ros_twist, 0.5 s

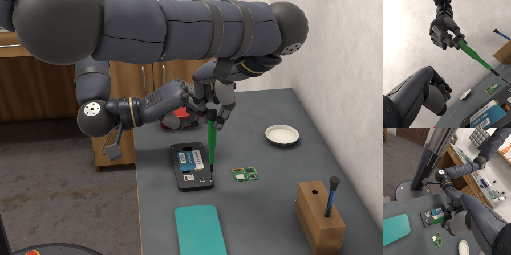R 494 -150 1026, -1 3 -100, -77 63 3, 2, tips 16 35 124, 17 59 125, 6 45 63, -10 43 56, -22 42 50. L 486 -38 958, 84 25 -49, -51 3 -86, 0, tips 21 -44 80, 18 -48 125, 6 -43 74, -10 -40 67, -22 -39 60. Base. Camera 509 -868 1489, -6 83 -56, 100 7 -1

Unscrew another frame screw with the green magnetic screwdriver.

right_twist: {linear: {x: 0.002, y: -0.003, z: 0.000}, angular: {x: 0.00, y: -0.01, z: -1.95}}
right_gripper: {position: 0.000}
right_thumb: {thumb_x: 0.000, thumb_y: 0.000, thumb_z: 0.000}
right_index: {index_x: 0.000, index_y: 0.000, index_z: 0.000}
right_middle: {middle_x: 0.000, middle_y: 0.000, middle_z: 0.000}
right_ring: {ring_x: 0.000, ring_y: 0.000, ring_z: 0.000}
right_little: {little_x: 0.000, little_y: 0.000, little_z: 0.000}
left_twist: {linear: {x: 0.000, y: 0.000, z: 0.000}, angular: {x: 0.00, y: 0.00, z: 0.00}}
left_gripper: {position: 0.000}
left_thumb: {thumb_x: 0.000, thumb_y: 0.000, thumb_z: 0.000}
left_index: {index_x: 0.000, index_y: 0.000, index_z: 0.000}
left_middle: {middle_x: 0.000, middle_y: 0.000, middle_z: 0.000}
left_ring: {ring_x: 0.000, ring_y: 0.000, ring_z: 0.000}
left_little: {little_x: 0.000, little_y: 0.000, little_z: 0.000}
cmd_vel: {linear: {x: 0.000, y: 0.000}, angular: {z: 0.000}}
